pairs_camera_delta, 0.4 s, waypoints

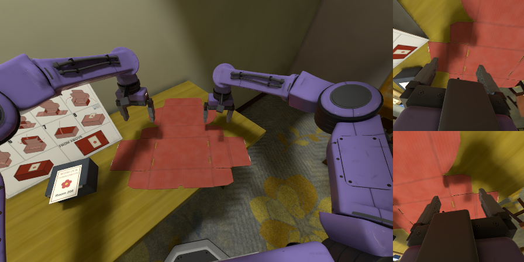R 91 -54 698, -4 66 75, 100 0 5, 94. L -224 -53 607, -2 70 71, 100 5 -1, 94. Base. Camera 569, 0 -66 -75

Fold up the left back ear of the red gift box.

R: position x=+0 y=+0 z=+0 | L: position x=+5 y=+4 z=+71 rotation rx=+2.9 ry=+0.8 rz=-4.3 | base forward=+0 left=+0 turn_left=+0.0
